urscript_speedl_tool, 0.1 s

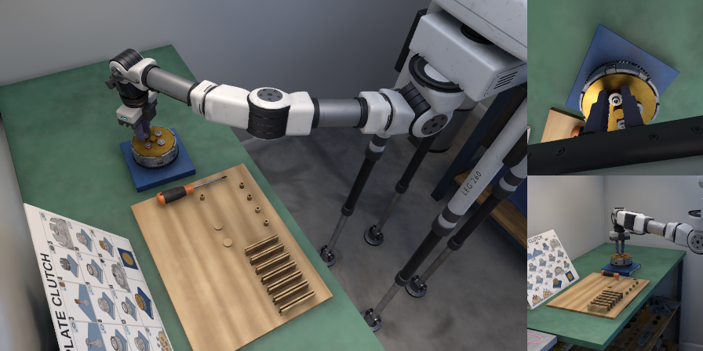R -275 828 789, 0 100 0, 37 0 93, 19. Base. Camera 933, 5 78 62, 100 -7 0

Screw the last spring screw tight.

speedl(in_tool([-0.007, 0.007, 0.000, -0.01, -0.01, 2.05]), a=5)
rq_move(255)
set_base([0.000, 0.000, 0.00])
